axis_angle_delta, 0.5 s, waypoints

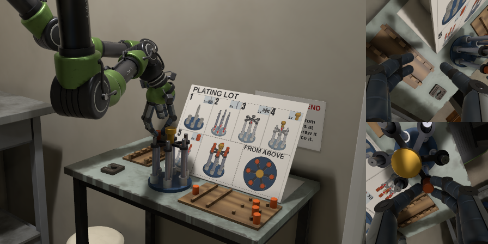R 474 -118 1001, -7 1 -100, -90 44 6, 11, tips 0 -15 145, 12 13 146, -12 13 146. L 610 -17 1009, 3 -34 -94, -75 -63 20, 44, tips 0 31 145, 12 -30 147, -12 -30 147. Camera -467 -916 1389, 77 58 -28, 61 -80 3

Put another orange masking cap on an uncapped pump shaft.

right position: -0.1 -0.7 4.0; rotation: -0.23 -0.90 -0.37 0.9; gripper: 1.9; thumb: 0.0 -0.3 0.0; index: 0.0 0.5 0.0; middle: 0.0 0.5 0.0
left position: -0.1 0.0 -0.1; rotation: 0.71 0.07 -0.70 0.1; gripper: 4.3; thumb: 0.0 0.1 -0.1; index: 0.0 0.0 0.0; middle: 0.0 0.0 0.0
